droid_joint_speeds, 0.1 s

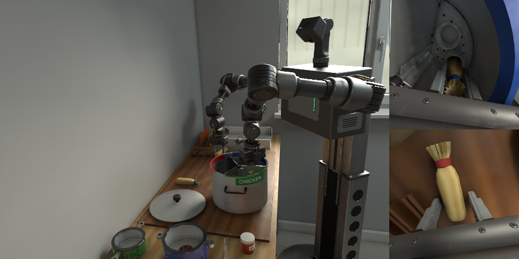R joints 85 68 -120 109 -57 -13 86, 379 -469 29, 0 0 -100, -66 75 0, 54. L joints 106 -8 -125 112 -50 1 -57, 388 5 124, 0 0 -100, -99 -12 0, 28. Torso joints 848. Base. Camera 887 1012 709, -23 -92 -31, -96 26 -9

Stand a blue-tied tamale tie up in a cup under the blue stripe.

[0.00, 0.00, 0.00, 0.00, 0.00, 0.00, 0.00, 0.74, 0.00, 0.00, 0.00, 0.00, 0.00, 0.00, 0.00, 0.63, 0.000, 0.000, 0.000, 0.00]
